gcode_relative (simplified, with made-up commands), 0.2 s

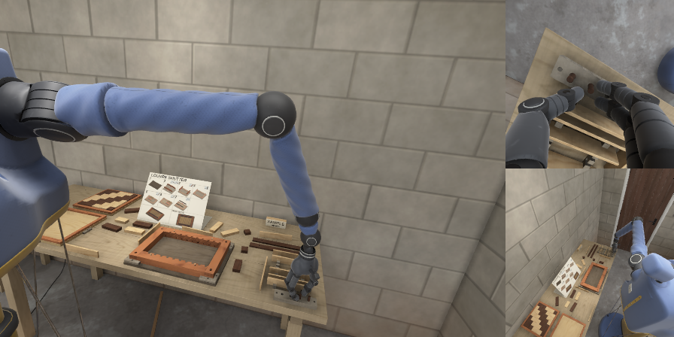R 74 -1022 43, -1 1 -100, -11 99 1, 18, tips 0 -21 176, 15 19 178, -15 19 178. Base. Camera -637 -641 790, 94 -18 -29, -16 -98 9

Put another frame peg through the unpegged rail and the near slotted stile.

G91 G1 X0.0 Y0.0 Z0.0 A0.0 B0.0 C0.0 S16.5
M100 (thumb) 0.0 2.5 0.0
M100 (index) 0.0 -2.1 0.0
M100 (middle) 0.0 -2.1 0.0
